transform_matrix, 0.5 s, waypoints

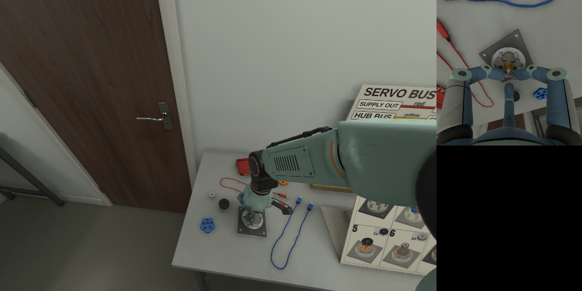R 360 137 63, 0 0 -100, -51 86 0, 22, tips 0 -20 133, 16 10 132, -16 9 132. Base. Camera 61 221 625, 74 10 -66, 13 -99 0
matrix: -0.862 -0.507 0.000 0.360 -0.507 0.862 0.002 0.137 -0.001 0.002 -1.000 0.063; gripper: 0.022; thumb: 0.000 -0.020 0.133; index: 0.016 0.010 0.132; middle: -0.016 0.009 0.132
base: 0.000 0.000 0.000

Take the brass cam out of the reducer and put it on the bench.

matrix: -0.861 -0.508 -0.004 0.360 -0.508 0.861 -0.004 0.137 0.005 -0.002 -1.000 0.033; thumb: 0.000 -0.019 0.133; index: 0.017 0.010 0.132; middle: -0.017 0.009 0.133
base: -0.001 0.000 0.000
